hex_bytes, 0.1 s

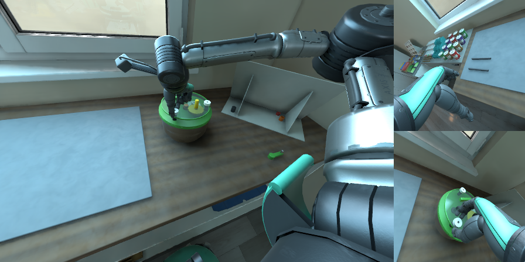R -43 290 389, 0 100 3, 11 -3 99, 31, tips 14 24 124, 24 70 125, 7 70 125, -10 40 64, -22 40 56. L -524 236 -79, 0 100 0, 90 0 -43, 96, tips 15 12 123, 21 -106 124, 4 -106 125, -13 -107 122, -28 -104 102. Base. Head -35 35. Camera 449, 8 70 71, 99 -12 0

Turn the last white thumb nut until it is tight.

80B7FB80B816815558AFE8008008008008008008008008008008008007FD800814800800800800800800000800800800800800800800800800800800800800800800800800800800800
